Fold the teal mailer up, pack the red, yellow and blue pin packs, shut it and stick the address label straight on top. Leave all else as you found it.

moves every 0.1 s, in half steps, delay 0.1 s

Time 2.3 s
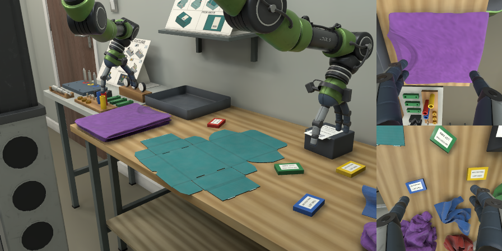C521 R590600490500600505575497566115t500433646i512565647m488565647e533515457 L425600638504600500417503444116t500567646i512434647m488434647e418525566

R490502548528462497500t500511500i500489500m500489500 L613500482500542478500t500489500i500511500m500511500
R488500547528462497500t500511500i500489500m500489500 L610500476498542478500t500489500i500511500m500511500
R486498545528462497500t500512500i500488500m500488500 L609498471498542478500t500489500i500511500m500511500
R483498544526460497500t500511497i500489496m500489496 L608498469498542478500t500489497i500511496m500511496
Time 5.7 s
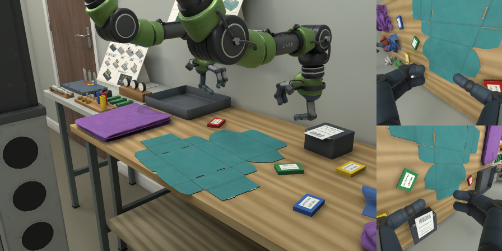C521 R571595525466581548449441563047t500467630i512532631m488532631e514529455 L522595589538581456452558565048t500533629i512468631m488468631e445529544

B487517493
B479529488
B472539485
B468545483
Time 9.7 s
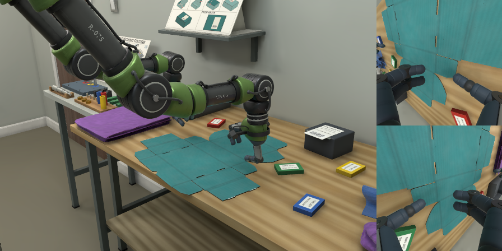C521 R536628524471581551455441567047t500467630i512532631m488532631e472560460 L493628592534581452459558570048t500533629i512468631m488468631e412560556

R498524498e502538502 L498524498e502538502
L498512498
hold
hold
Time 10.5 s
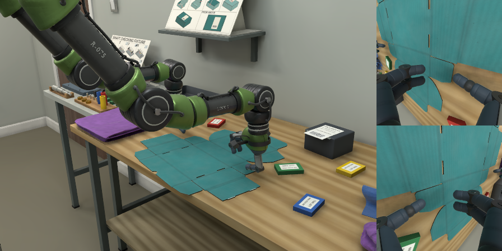C521 R537634524471581551455441567047t500467630i512532631m488532631e473566461 L494634592534581452459559570048t500533629i512468631m488468631e413566556

R514522500 L519522493
R503510504 L510510490
R494502509 L508502486
R490502512t500497501 L506502487t500502501
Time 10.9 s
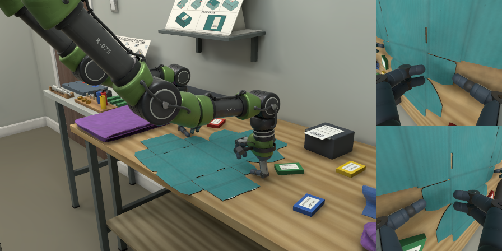C521 R540639524471581551455441567046t500469629i512532631m488532631e477563462 L498639591534581452459558570047t500532628i512468631m488468631e417563557

R492498510 L504498489t500502502
R493496507 L506496489
R502498498 L511498484
R512500490 L520500476
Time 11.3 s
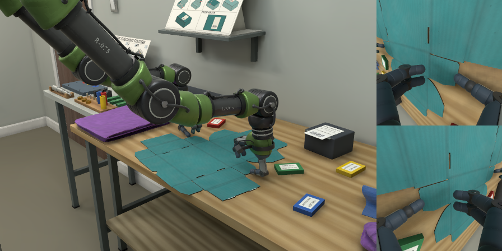C521 R540638525472581551455442568050t500465629i512532631m488532631e476563463 L499638590533582453458558570050t500535629i512468631m488468631e417563557

R519500482t500502501 L525502471t500498501
R521500482 L527500471t500497501
R512490490t500503501 L522490474
R502480498 L513480479t500496500
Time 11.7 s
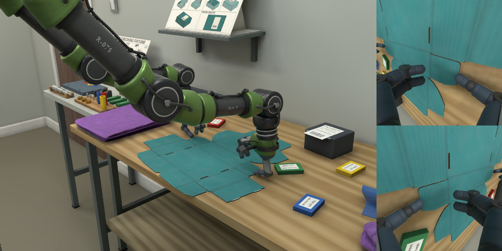C521 R543638522472581551455442568050t500464630i512532631m488532631e479562462 L503637587533582453458557570051t500536630i512468631m488468631e420562556

R493472507t500505500 L507472482
R488466512t500507499 L505466483t500493499
R483462519t500508498 L508464478t500492498
R478462524504500499500t500509498 L513462471497500496500t500491498
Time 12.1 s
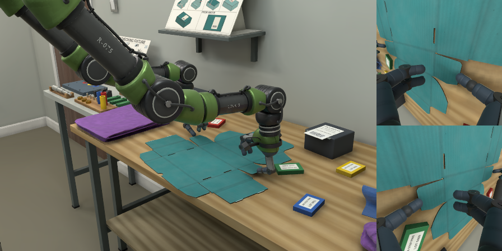C521 R544633522472582551455442568053t500462631i512532631m488532631e478563462 L504633585533582453458557570053t500538631i512468631m488468631e419563555

R473466533t500510497 L518466462499500494500t500490498
R469472540506500499500t500511498 L523472455499502494500t500489498
R465482545506498499500 L525482449499502492500t500490499
R464494549508498497500t500507501i500496500m500496500 L529494446499502492500t500492501i500504500m500504500
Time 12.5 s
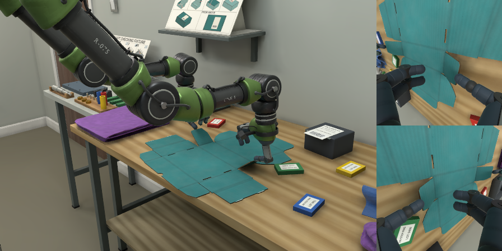C521 R541625526474582551454443568044t500470627i512532631m488532631e475564463 L507625582535582455459557572045t500530627i512468631m488468631e419564552

R460514552508498497500t500500503i500495500m500495500 L530514442499500492500t500500503i500505500m500505500
R459530554509500496500t500499505i500495500m500495500 L530530442498500490500t500501505i500505500m500505500
R460546552511500496500t500497506i500495500m500495500 L530548442498500490500t500503506i500505500m500505500
R462560549512500500500i500495500m500495500 L527560446496500491500i500505500m500505500
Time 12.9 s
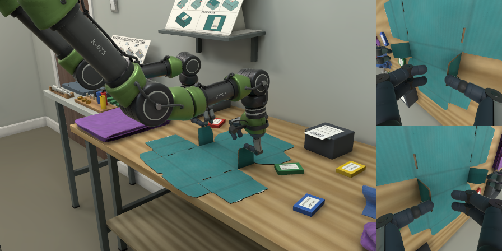C521 R536625535477581554451442565024t500486622i512527631m488527631e471566464 L512625573539581456463558572025t500514623i512473631m488473631e419565548

R468562546i500495500m500495500 L528560450494502491500t500505504i500505500m500505500
R472548539509500503500t500501500i500499499m500499499 L523546457494502491500t500501500i500501499m500501499
R478532524t500499500i500498500m500498500 L511532470t500501500i500502500m500502500
R486514511 L503516483t500501500
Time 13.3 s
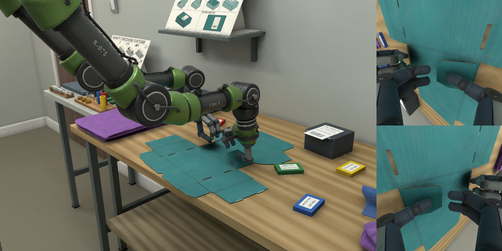C521 R531635542476578558451439562027t500479629i512523631m488523631e470566466 L517635565541578453465561571028t500522629i512477631m488477631e420565546

R494502503t500498501
Rt500498501 Lt500502501
hold
hold
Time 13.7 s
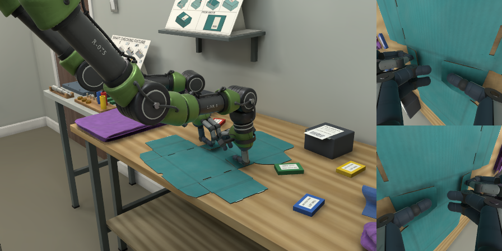C521 R530637544476577559452438562027t500478629i512522631m488522631e470565467 L518637563542577452467562571027t500522629i512478631m488478631e421565546

hold
R512474476498500498500 L483474521503498504500
R528452452493500497500 L470452546505498505500
R543444431490500500500 L457442569504498509500
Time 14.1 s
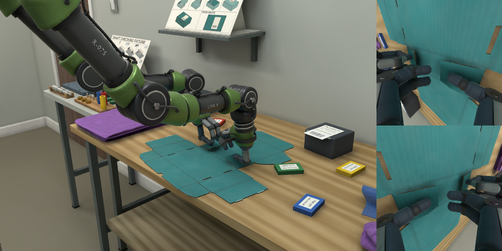C521 R531635542476578558451439562027t500477630i512522631m488522631e470566466 L516635565542578453465561571028t500523630i512478631m488478631e421565546

R545450419489500504500 L447450577500500512500
R535462400491502508500 L426464576t500499500
R514472386493502507500t500499500i500501500m500501500 L406474565497500505500t500501500i500499500m500499500
R473484385 L387486526496500503500
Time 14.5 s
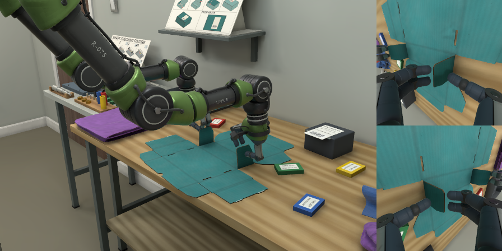C521 R538627527475580554453441566028t500477630i512522631m488522631e472566462 L506627578538580454462559571028t500523630i512478631m488478631e417566550

R435492396497500505500t500497500i500503500m500503500 L378492485496500501500t500503500i500497500m500497500
R401502412i500503500m500503500 L377502449496500503500
R385512427497498505500t500497500i500504500m500504500 L380508432t500503500i500496500m500496500
R381522434t500496500i500504500m500504500 L385518425497502505500t500504500i500496500m500496500
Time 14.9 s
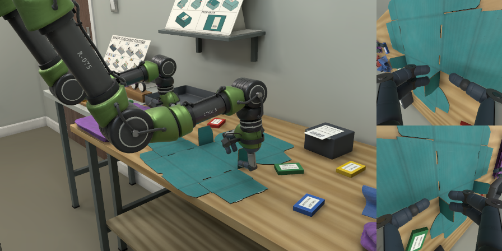C521 R525627508473581552455442567034t500474630i512525631m488525631e457577448 L483627575537580453461560570034t500526630i512475631m488475631e396577542

R383528436i500504500m500504500 L387526427497502505500
R390532428t500494500i500506500m500506500 L386532433499502506500t500506500i500494500m500494500
R401532424 L392532440
R431522443500500502500 L422524459499500504500
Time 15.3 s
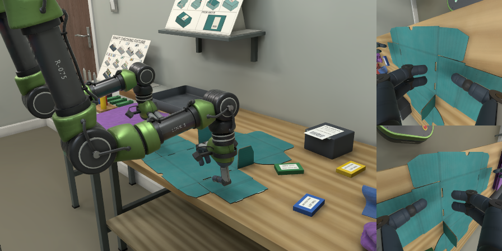C521 R508631498472581551455442568044t500469630i512530631m488530631e442581440 L466631564535581452460559570043t500531630i512471631m488471631e383581534

R464512470 L458512479
hold
hold
hold
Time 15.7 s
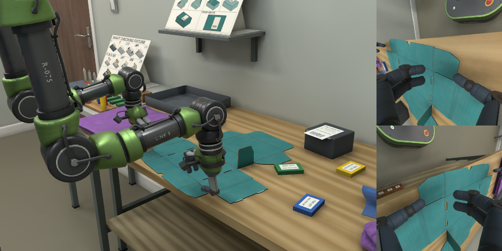C521 R501633492472581552455441567048t500467630i512532631m488532631e433583434 L459633560534581452459559569048t500533630i512468631m488468631e375583528

hold
R498508498 L497508496
R500520498 L499520496
R502528498 L502530498
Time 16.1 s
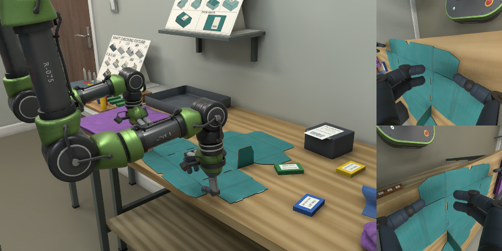C521 R501634492472581552455441567048t500467630i512532631m488532631e433583434 L459634560533581451459559569048t500533630i512468631m488468631e375583528

R504528499 L504530499
R501520504500498500500 L503520495
R495510507 L505510491
R492504510 L504504487
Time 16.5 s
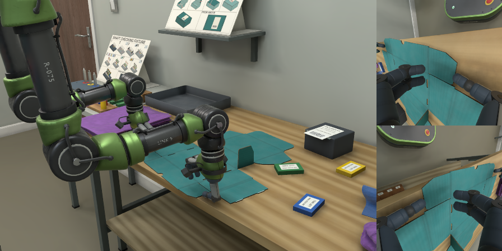C521 R502639493471581551455441567047t500468629i512532631m488532631e434583435 L460638560533581452459559570047t500532629i512468631m488468631e375583528

R490502512 L506502487
R492498510 L504498489t500502501
R492494510t500499501 L504494489
R492486510 L504486489
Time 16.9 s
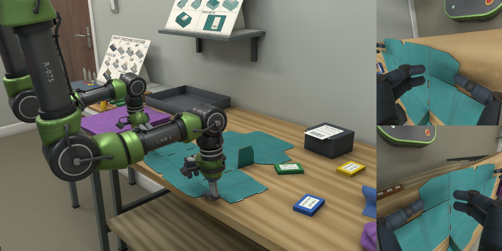C521 R501638494472581551455442568050t500465629i512532631m488532631e434583435 L460638559533581452458558570050t500535629i512468631m488468631e375583528

R492478510t500502501 L504478489
R492472510t500504500 L504472487t500496500
R490466512t500507499 L505466485500500498500t500494500
R485464517502500500500t500509499 L509464480t500492499
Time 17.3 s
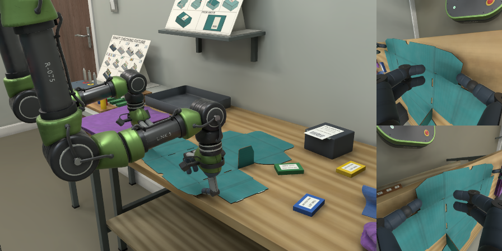C521 R501634495472581551455442568054t500461631i512532631m488532631e434583435 L461634558533581453458558570055t500539631i512468631m488468631e375583528

R482462524t500510499 L514462473499500496500t500490499
R475466531504500499500t500511498 L518466466499500494500t500489498
R472472537506500499500t500512498 L523470457499500492500t500488498
R467482544508500499500t500512498 L528480450499502492500t500488498
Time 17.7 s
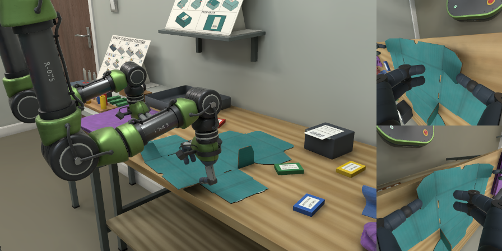C521 R499626498474582550453444568050t500465628i512532631m488532631e434583435 L463626555535582455459557571050t500535628i512468631m488468631e375583528

R464494549510498498500t500510500i500496500m500496500 L529494446499502492500t500490500i500504500m500504500
R461512554510498498500t500502503i500495500m500495500 L531514444499502492500t500498503i500505500m500505500
R461528554509500496500t500499505i500495500m500495500 L531530444498500490500t500501505i500505500m500505500
R462544551511500496500t500496506i500495500m500495500 L531544444498500488500t500504506i500505500m500505500
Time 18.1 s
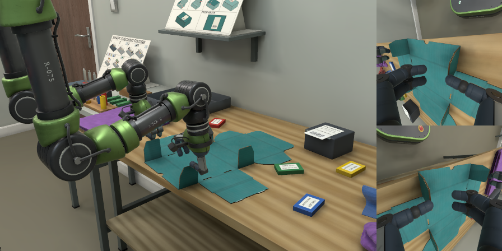C521 R494625505476581553451443566028t500483623i512529631m488529631e433583435 L468625547537582456462557573029t500517623i512471631m488471631e375583527

R464556547512500498500i500495500m500495500 L527556446496500489500i500505500m500505500
R470556546513500502500i500495500m500495500 L528554452494500489500i500505500m500505500
R472550539509500503500t500500501i500499499m500499499 L523548459493500493500t500499500i500501499m500501499
R480534526t500503499i500498499m500498499 L515536471495500495500t500496499i500502499m500502499
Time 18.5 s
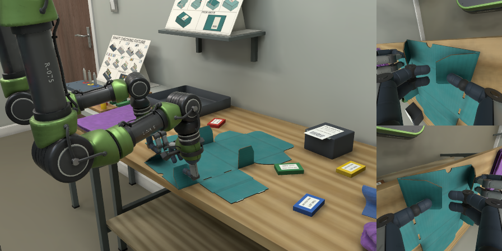C521 R488635515476578558451439562028t500478629i512523631m488523631e430583433 L473635538542578453465561571028t500522629i512477631m488477631e373583526

R488518512t500499501i500498500m500498500 Lt500501501i500502500m500502500
R494504503502500500500
Rt500497502 Lt500504502
Rt500497501
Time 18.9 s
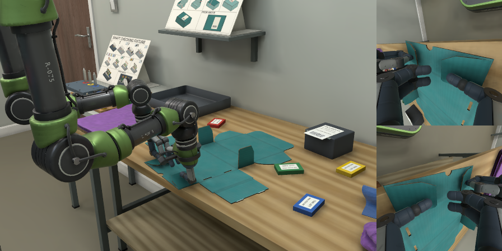C521 R487637516476577559451438561026t500478629i512521631m488521631e430583433 L474637536543577453466562570026t500522629i512479630m488479630e373583526

Lt500502501
hold
hold
R500502500
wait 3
R512476478498500498500t500499501 L486476523503500504500
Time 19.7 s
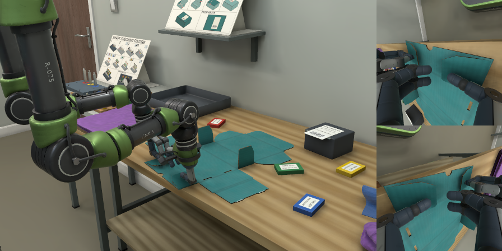C521 R487637516476577559451438561026t500477629i512521631m488521631e430583434 L474637536543577453466562570027t500523630i512479631m488479631e373583526

R528452454494500499500 L470454546505500507500
R543444431490500502500 L457444569504500509500t500501500
R549452422489500504500 L449452578502500512500
R554464417491500506500t500501500 L447462589500498510500t500499499
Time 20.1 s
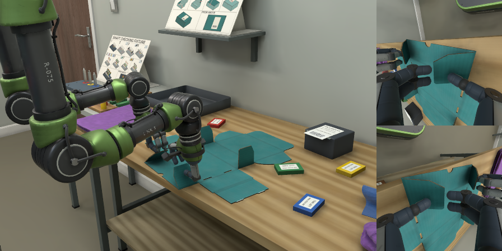C521 R492630508476579556451440564027t500477630i512521631m488521631e431583434 L470630544540579454464560572028t500524630i512479631m488479631e373583526

R563472420493500505500t500499499i500502500m500502500 L446470595t500500499i500498500m500498500
R575478432495500505500 L455472603
R587482450497500505500t500497500i500504500m500504500 L468472607500500502500t500503500i500496500m500496500
R596492469497500505500 L493476609
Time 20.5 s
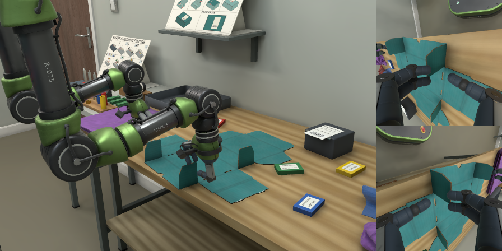C521 R504626495473580553453441566030t500476629i512523631m488523631e437582436 L461625561538580454461559571029t500523629i512477631m488477631e376583529

R601502484497500505500t500496500i500504500m500504500 L515486609499502504500t500504500i500496500m500496500
R602516490496500503500t500496500i500504500m500504500 L539504603497500507500t500504500i500496500m500496500
R600526490496500503500 L551524594497500507500t500504500i500496500m500496500
R595538483496500503500t500495500i500506500m500506500 L547550583497500507500t500506500i500494500m500494500
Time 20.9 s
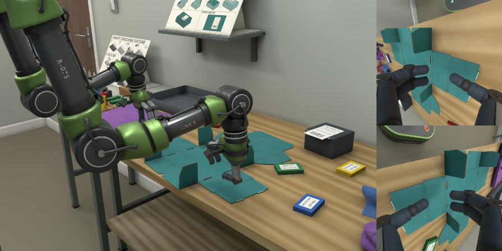C521 R521627492470580552455441567038t500472630i512527631m488527631e452579442 L464624580535581452460559570038t500528629i512473631m488473631e388580540

R583542477 L535564571497500507500
R555532480 L518552546i500497500m500497500
R526516487i500501500m500501500 L508528521
Rt500499500
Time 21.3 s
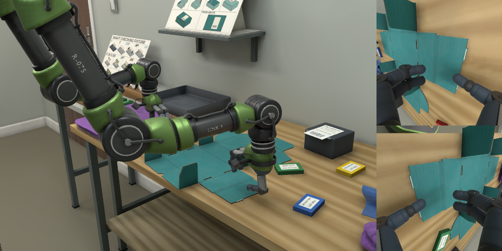C521 R534633490469580551456440567047t500468630i512532631m488532631e462576443 L470632590532581450458559569048t500533629i512468631m488468631e395576548

hold
hold
hold
R500510500 L498510498
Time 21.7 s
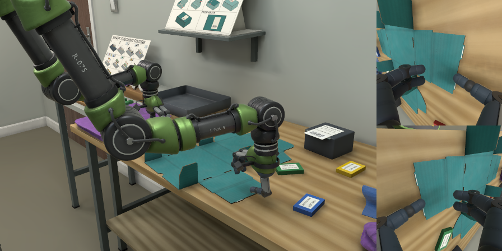C521 R535634489470581551456441567048t500467630i512532631m488532631e462576443 L470634591532581451458559569048t500533629i512468631m488468631e395576548

R500520500 L498520498
R500528500 L495528497
R500526500 L497528496
R496518503 L499518494
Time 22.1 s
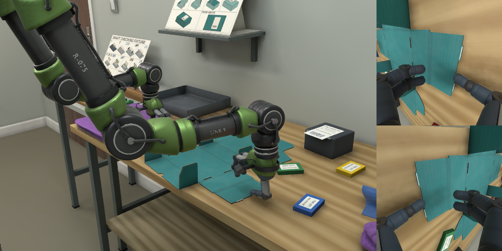C521 R535637489470581551456441567048t500467630i512532631m488532631e463576444 L470637591532581451458559569048t500533629i512468631m488468631e395576548

R493508507 L503510491500498500500
R490504512 L506504487t500501501
R490502512 L507502484
R492500510 L506498487
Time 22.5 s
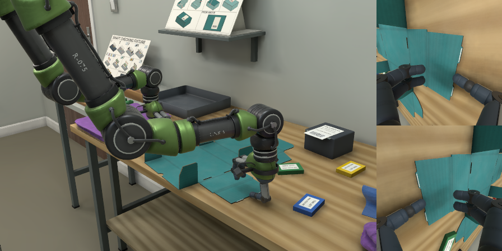C521 R534639490470581551455441568047t500468629i512532631m488532631e462575444 L471639590533581452457558569047t500532628i512468631m488468631e395576548

R493496507t500499501 L504496489t500501502
R493490507503500504500 L504490489495502497500
R493484507505498505500t500501501 L504484489493502495500
R491480508507498507500t500503501 L504480489491500494500t500497501
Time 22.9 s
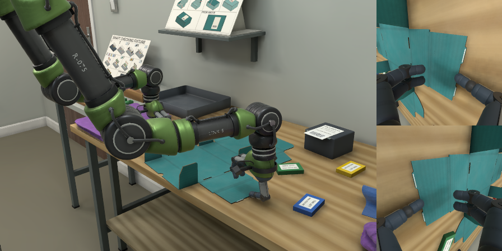C521 R534637491470581550456441568052t500463630i512532631m488532631e462576444 L471637589533581451457559569052t500537630i512468631m488468631e395577547

R491476508509500506500t500505500 L504478489491500494500t500495500
R490476510511500506500t500508499 L504476489491500494500t500492499
R490474512511500506500t500510499 L506474487491502494500t500490498
R485472517509498506500t500511498 L511470480491502494500t500488498
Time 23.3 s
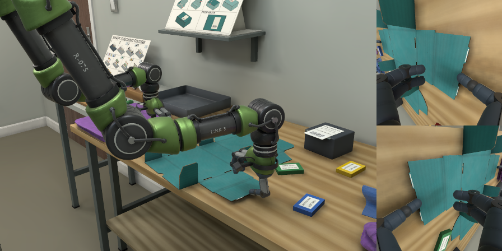C521 R534634491468578553457438566055t500460631i512532631m488532631e463576444 L472634589535578449459562567055t500540632i512468631m488468631e395577548

R482466524509498506500t500512498 L515466473491500494500t500487497
R475468533t500514497 L520466464491500495500t500486497
R471472540t500514497 L525472457t500486497
R466482547507500503500 L530480450493502495500t500487498
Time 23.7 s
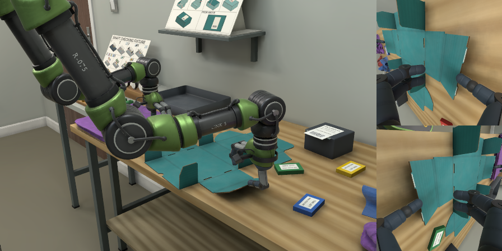C521 R532627494467576555458435564049t500466628i512532631m488532631e463575444 L473627587537577447460564565049t500534628i512468631m488468631e395576547

R464492549508500501500t500507501 L531492446495502493500
R464500549508500499500t500499504 L529500446499500492500t500500503
R462506549507500495500t500493506 L529506446501500492500t500507506
R462514549507498495500t500489507 L529514444502500489500t500511507
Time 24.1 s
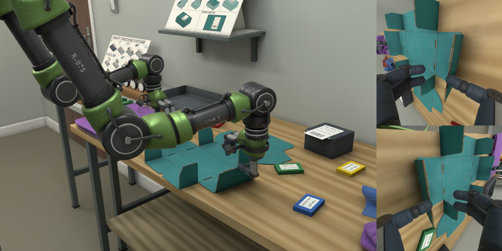C521 R527624501468575558457434562033t500482624i512532631m488532631e459577445 L478624579538575446462566565033t500518623i512468631m488468631e395577544

R462522547507500493500t500485508 L527522446502500489500t500515508
R463530545507500495500t500482508 L527528448t500519508
R467530544t500484505 L526528453501500496500t500515505
R479516530t500490502 L518516466t500509502
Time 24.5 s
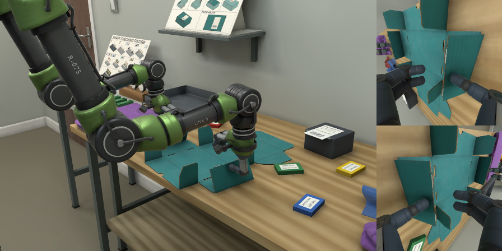C521 R522627509470575559454434560045t500470631i512532631m488532631e455578445 L482627571542574448465566566045t500530630i512468631m488468631e393578541

Rt500494500 Lt500506501
L501500494500500498500t500503500
Rt500499499 Lt500501499
Rt500500499 Lt500499499
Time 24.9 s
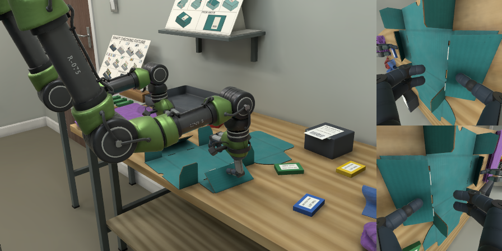C521 R520629513471574561454434559053t500462631i512532631m488532631e453578446 L485629567542574448466566567054t500539632i512468631m488468631e393579539

Rt500501499 Lt500498499
Rt500502499 Lt500497499
R511492480498500502500t500503499 L485492519498500500500t500496499
R528484452497500505500t500503500 L468484546497500505500t500496499
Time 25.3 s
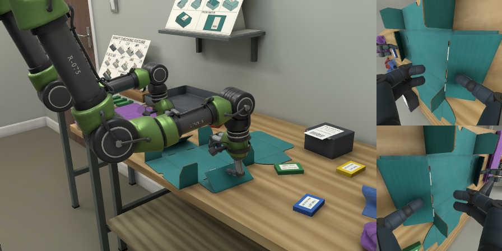C521 R520629513471574561454434559052t500462630i512532631m488532631e453578446 L485629567542574448466566567052t500537630i512468631m488468631e393579539

R544490429495500509500t500503500 L456492571494500509500
R551508422494500511500t500501502i500502502m500502502 L451508580492500512500t500500502i500498502m500498502
R537518445487500504500t500491514i500510513m500510513 L465518557502500514500t500510515i500490514m500490514
R513516479478500492500t500489515i500512515m500512515 L485516521517498515500t500511515i500488514m500488514
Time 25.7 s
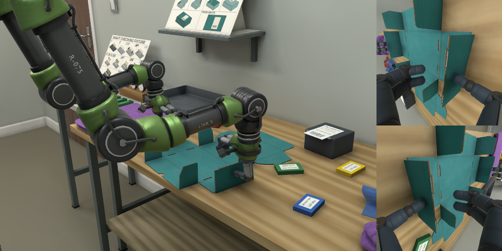C521 R527629501467574558458433561051t500466631i512533632m488533632e459577445 L478629579539574445462567564051t500534631i512467632m488467632e395577545

R494508501478500488500i500509511m500509511 L499508494521498515500
Rt500493505i500506505m500506505 L502502487516500507500t500507504i500494504m500494504
Li500496502m500496502
hold
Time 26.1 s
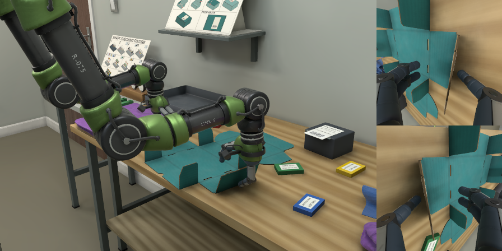C521 R527630500471581550455442568076t500453645i512546646m488546646e458577446 L477630579534582453458558570076t500547645i512454645m488454645e395577543

R500500502500500498500t500499500
hold
R498498500
hold
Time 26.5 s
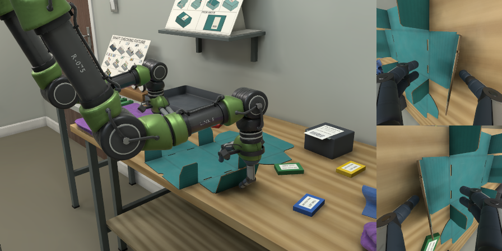C521 R528631501471582550454443568079t500451646i512548647m488548647e458577446 L477631579533582453458557570080t500549645i512452646m488452646e395577543

hold
R496504503 L501502496
R495508507 L505508491
R494512509 L506512487
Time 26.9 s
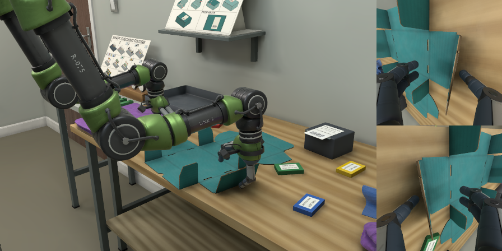C521 R527631501472582550454443568079t500451646i512548647m488548647e458577446 L478631579533582453458557570080t500549645i512452646m488452646e395577543

R492512512 L506512487
R490508512 L507508484
R488504514 L509504484
R487502517 L509502482
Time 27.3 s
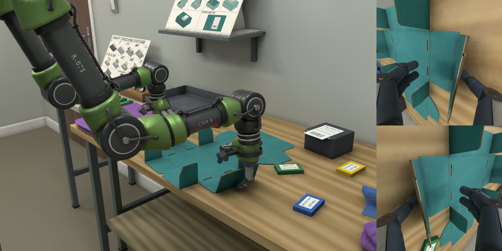C521 R527632503472582550454443568079t500452646i512548647m488548647e457577447 L479632577533582453458557570079t500548645i512452646m488452646e395577542

R487500517 L509500482
R488490512502500500500 L507490482
R490478510506500499500 L505478485497500496500
R489468508t500502500 L504468487497500494500
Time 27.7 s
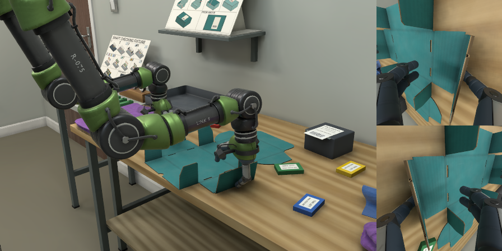C521 R525632505472582550454443568081t500449645i512547647m488547647e456577447 L480632574533582454458557571082t500551645i512452646m488452646e396578541

R487462508508500499500t500503500 L504462487499500492500
R488462510t500505500 L503462485499500492500t500496501
R486462513508500499500 L505462481499500492500t500495501
R485464517508498499500t500507500 L508464478t500493501
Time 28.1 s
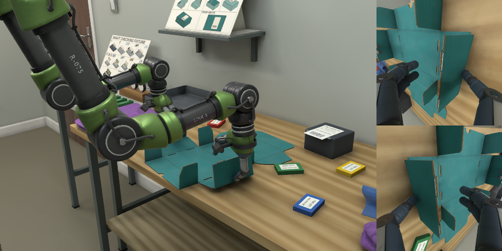C521 R523626507473581552453442566083t500448645i512547647m488547647e455578446 L481626573536581454460559570084t500553645i512452646m488452646e394578540

R483464519508498499500 L510466476499500494500
R482466524t500507501 L514468473497500492500t500492500
R480470524506500501500t500507501 L513472471497502492500t500491500
R485480519 L510480478
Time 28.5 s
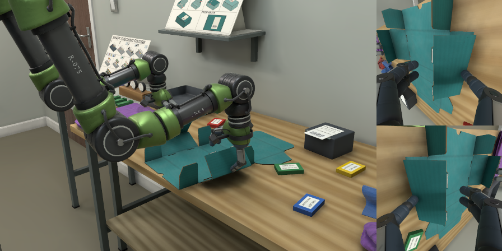C521 R521620510474580554452440565081t500450645i512547647m488547647e454578447 L483620570539580454461560570082t500551645i512452646m488452646e394578539

hold
R493500507504498501500t500507501 Lt500492500
R495504505 Lt500493501
hold
